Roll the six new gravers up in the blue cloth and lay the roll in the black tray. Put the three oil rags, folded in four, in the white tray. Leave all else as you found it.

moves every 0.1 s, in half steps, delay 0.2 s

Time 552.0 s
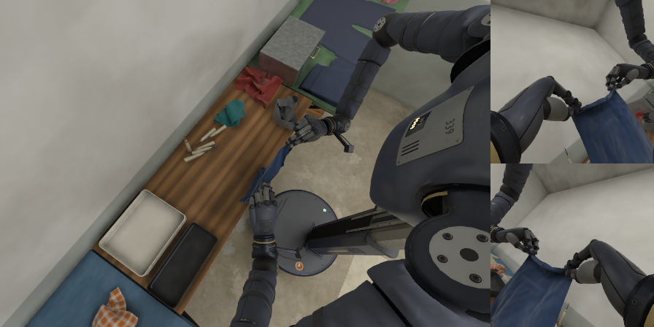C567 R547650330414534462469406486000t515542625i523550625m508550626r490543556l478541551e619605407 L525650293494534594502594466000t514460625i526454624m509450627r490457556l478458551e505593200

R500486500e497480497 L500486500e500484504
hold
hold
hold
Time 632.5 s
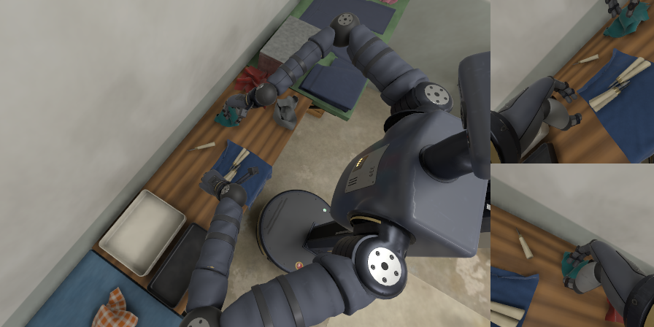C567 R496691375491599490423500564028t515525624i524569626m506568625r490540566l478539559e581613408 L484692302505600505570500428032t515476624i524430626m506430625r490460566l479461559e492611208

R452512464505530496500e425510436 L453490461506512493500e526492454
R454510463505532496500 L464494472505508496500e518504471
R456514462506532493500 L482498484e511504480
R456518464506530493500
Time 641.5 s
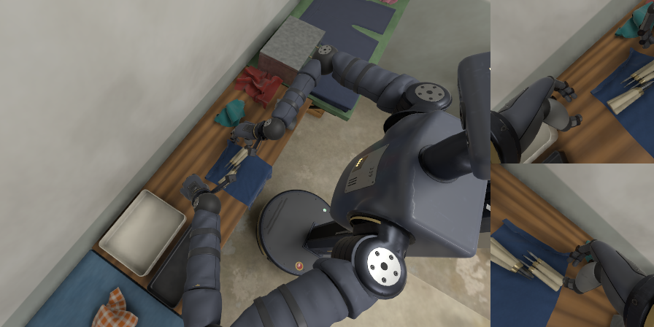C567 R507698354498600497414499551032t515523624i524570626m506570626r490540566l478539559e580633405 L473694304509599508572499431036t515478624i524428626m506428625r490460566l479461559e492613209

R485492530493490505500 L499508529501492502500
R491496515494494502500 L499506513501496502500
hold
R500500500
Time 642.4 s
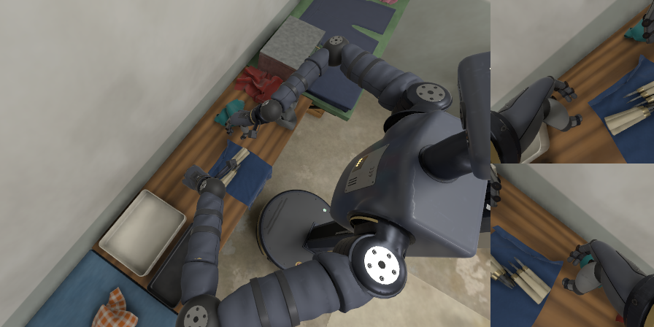C567 R503696361495599491410500543036t515521624i524572626m506572626r490540566l478539559e586631409 L472696312506599509577500437036t515479624i524427626m506427626r490460566l479461559e488616218

R465526493496484502500 L513526536500504500500i500499500m500499500e491510541
R473528494496488502500 L512528528500504500500e493510535
R485530496498492501500 L507530517e498520525
R493534499 L505532507
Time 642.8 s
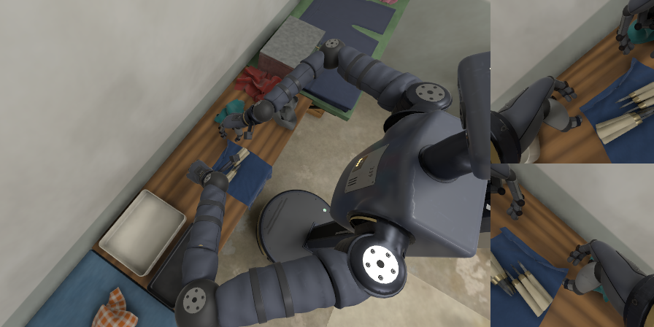C567 R496701359496599488405500532036t515521624i524572626m506572626r490540566l478539559e582633406 L475701319507599508576500434039t515480624i524426626m506426626r490460566l479461559e487619226

R497534499 L501532502
R500530500 L500530500
R500524500 L500524500
R500512500 L500514500
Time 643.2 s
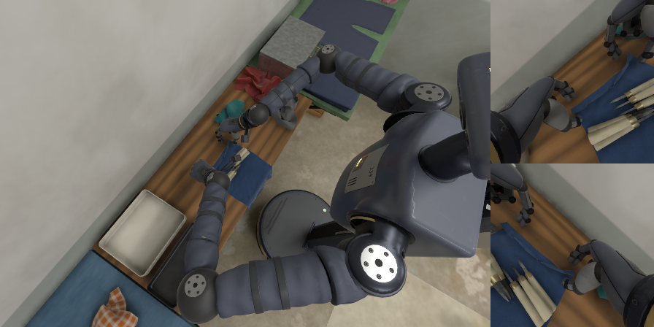C567 R494709358496599487404500529036t515521624i524572626m506572626r490540566l478539559e582637404 L476708321507599508575500434039t515480624i524426626m506426626r490460566l479461559e487624228

hold
hold
hold
Rt500504499i500497499m500498499 L498498501t500497500i500502500m500502500
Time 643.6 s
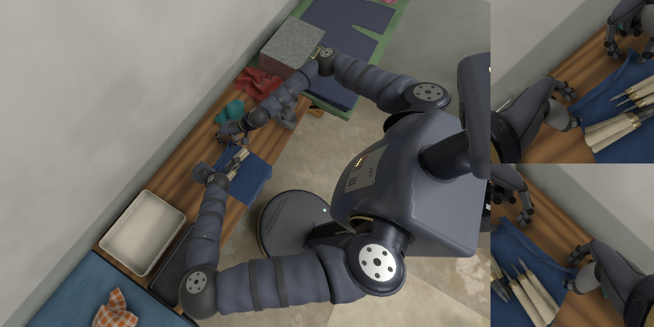C567 R494711358496599487404500530036t515521624i524572626m506572626r490540566l478539559e582638404 L476711321507599508575500434039t515480624i524426626m506426626r490460566l479461559e487625229

Rt501509499i499495499m500495499r500501498l501500498 L497498503t501493499i500505499m500504499r500500499l500500499
Rt500503500i500498500m500498500r500501500l501500500 L495500504t500499500i500502500m500501500r500501500l500501500
Rt500507499i499496500m500496499r500500498l500500499 L495500504t500494499i500504499m500504499r500500499l500500499
Rt499498500i500501500m500500501r500500501l500500501 L495500504t500500501i500503500m500503500r500500501l500500501
Rt500506499i500497499m500496499r500499500l500500499 Lt500498500i500504500m500504500
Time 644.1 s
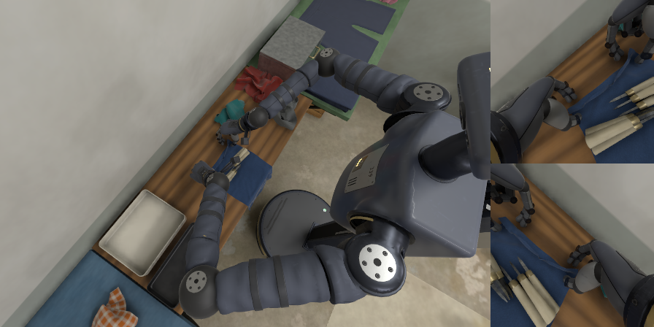C567 R494711358496599487405500530027t516527624i524569625m506569625r490541565l479539559e582638404 L475711321507599508575500434033t515476624i524429625m506428625r490460566l479461559e487625229

R498500501t500499501i501499500m500498500r500500502l500500501 Lt500498500i500502500r499500500
Rt500503500i500498500r499500500 Lt501489498i499505499m500505499r500500497l500500498
R500498500t500499501m500498501r500500501 Lt500497500i500503500m500503500r500500499l501500500
Rt500502500m500499500 L500498500t500498500m500502500l501500500
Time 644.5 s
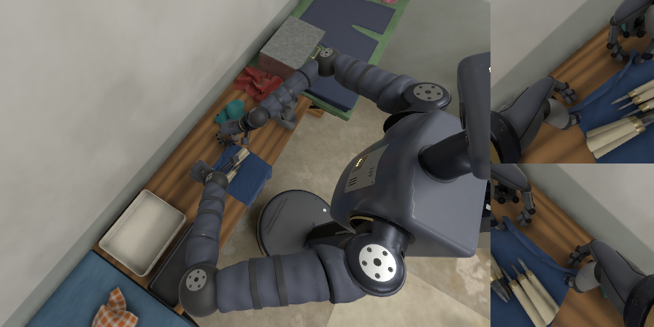C567 R494711359496599487405500530022t515529624i524566625m506566625r490540566l479539559e582638404 L475711322507599508575500434026t515473624i524433625m506433625r490460566l479461560e487625230

Rt501510497i499496499m500495498r500500498l501500498 Lt500493498i500505499m500505499r500500499l500500499
Rt500501500i500501501m500499500r500501500l501500500 Lt500499500i500501500m500501500r500500501l500500501
Rt500506498i500498499m500496499r500500499l500500499 Lt500494499i500503499m500503499r500500499l500500499
Rt499497502i501500501m500499501r500500501l500500501 Lt500504502i500498501m500499501r500500501l500500501
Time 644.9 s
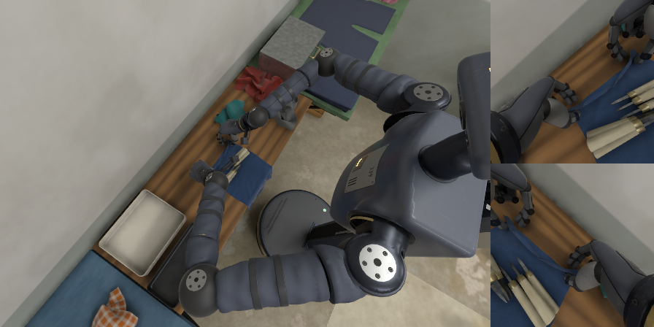C567 R494711359496599487404500530014t516535623i523564624m506563624r490540565l479539559e582638404 L474711322507599508575500434013t516466623i523438624m506438624r490460564l479461558e487625230

R500498500t500498501i500499500m500500501 Lt500496499i500502499m500503499r500500499l500500499
Rt500504499i500497499m500498499r500500498l500500499 L500498500t499501501i500502501m500503501r500500501l500500501
R498498501t500501500i500496500m500498500r500500501l500500501 Lt500498500i500501500m500501500
Rt500500501r500500501e498492501 L500498500t500501501i500500501m500501501
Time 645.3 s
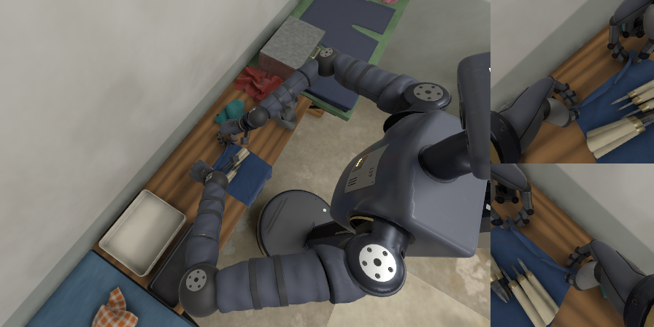C567 R494710359496599487405500530014t515534624i523563625m506562625r490540565l479539559e582638404 L474710322507599508575500434010t515464623i523439624m506440624r490460565l479461559e487625230

R500498500m500499501 Lt500497499i500501499m500502499
Rt500503500m500498500l501500500 Lt501490497i499505499m500506498r500499498l500499498
Rt501512496i499496498m500494498r500500497l501500497 Lt501485495i499508498m499508497r500500497l501500497
Rt500502500i500497500m500498500r500500499l501500500 Lt501486495i499507498l501500497
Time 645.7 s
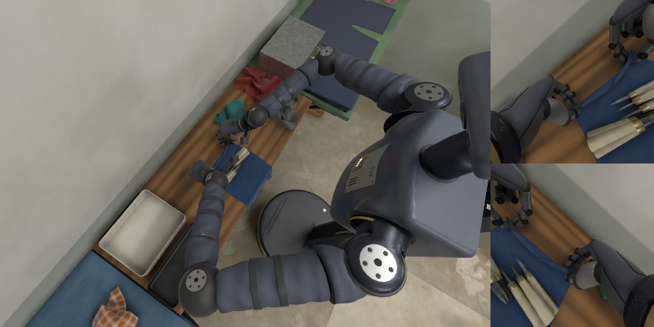C567 R494710359496599487405500530010t515535624i524560625m506559625r490540566l479539560e581637404 L474710322507599508575500434005t515462623i523441624m506442624r490460565l479461559e487625230

Rt500501500i500499500l499500500 Lt501489496i499506498m500505498r500500497l501499498
Rt501506498i500497499m500498499r500501499l500500499 L500498500t501489496i499507498m500505498r500500497l501500498
Rt502516493i499492497m499493496r500500497l500500497 Ll500500498
Rt501513495i499494498m499494497r500500497 Lt501490496r500500497l500500498
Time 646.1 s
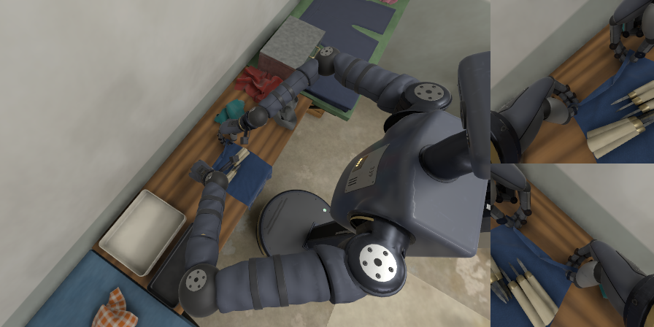C567 R494710359496599487405500530001t515541623i523557624m506556624r490540565l478539559e581637404 L474710322507599508575500434000t516456621i523443625m506446623r490460561l479460556e487625230

Rt501511495i499494498m500495498r500500497l501501497 Lt501489496i499508497m500505498l500500498
R500498500t501512495i498493498r500500497 Lt501488495i499509497m500506498r500499497l500499498
Rt502513495m500495498l501501498 Ll500499498
Rr500500497l500500498 Lt501487495i498509497
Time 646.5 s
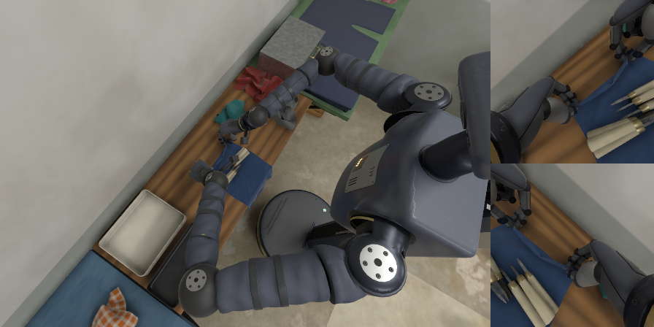C567 R494710359496599487405500530000t516544622i523556624m506553623r490540561l479540555e581637404 L474710322507599508575500434000t516455622i524444625m506447623r490460558l479460553e487625230

Ri499492497l500500498 Lm499506497r499499499l500499499
Rt502514494m500494498r500501497l500500498 Li497509496m499507497l500499499
Rl500501498 Li498510496r499499499
Ri498491497 Lt502487494r500499499
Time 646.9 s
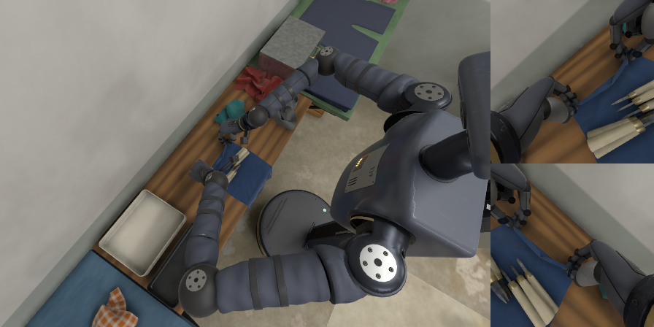C567 R494710359496599487405500530000t516545622i524556625m506553623r490541557l479540552e581637404 L474710322507599508575500434000t515455622i523444625m505448624r490458557l478458551e487625230

Rm499494497r499501499l500501499 Lr500498499
hold
Rr499502499
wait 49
R506490498502498504500 L503488497501502502500
R509478496501498506500 L507478495503504503500
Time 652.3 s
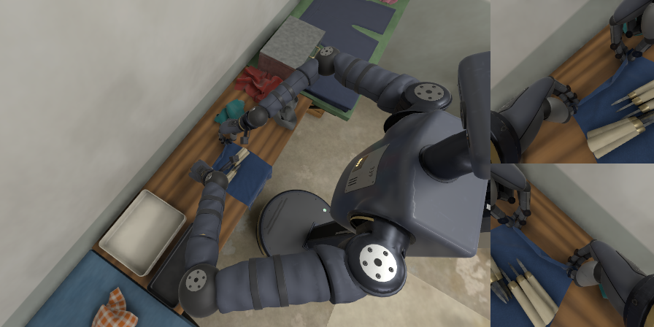C567 R494710359496599487405500530000t515544622i523556625m506552623r490543556l478541551e581637404 L474710322507599508575500434000t515455622i524445625m505448624r490457556l478458551e487625230

R514472496501498508500 L508472492505504507500
R515472496504496509500 L512472493508506508500
R518476492505496511500 L513476490508506509500
R519478489504496514500 L517480488510508509500
